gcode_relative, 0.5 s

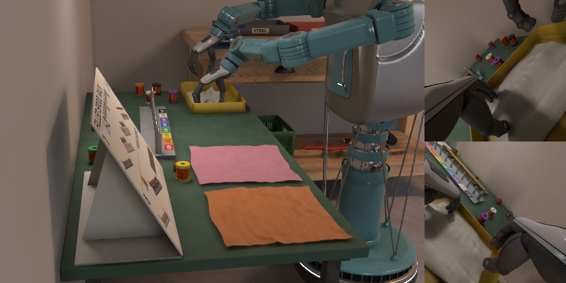R 571 -263 95, -1 0 -100, 99 14 -1, 31, tips 15 24 124, 21 69 125, 4 70 125. L 569 -88 20, -1 0 -100, -99 11 1, 55, tips 15 -16 124, 21 -86 126, 4 -86 125. Base. Camera 894 1704 535, -17 -92 -34, -98 17 3

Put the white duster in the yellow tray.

T1 G91 G1 X0.0 Y0.0 Z0.0 A0.0 B0.0 C0.0 S31.1
T2 G91 G1 X4.2 Y0.0 Z3.2 A0.7 B6.2 C-0.1 S35.7
T2 M100 (thumb) 0.9 -11.5 -1.8
T2 M100 (index) 0.0 9.2 -1.1
T2 M100 (middle) 0.1 6.7 -0.5
